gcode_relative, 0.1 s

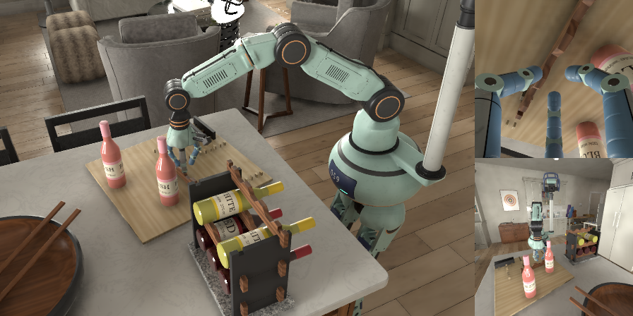R 612 -159 91, 0 -1 -100, 98 18 0, 32, tips 0 -24 146, 21 12 146, -20 12 146. Base. Camera 927 929 954, -34 -73 -60, -90 43 -2

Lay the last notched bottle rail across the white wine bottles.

G91 G1 X-0.2 Y0.0 Z-11.3 A0.4 B0.3 C0.0 S31.5
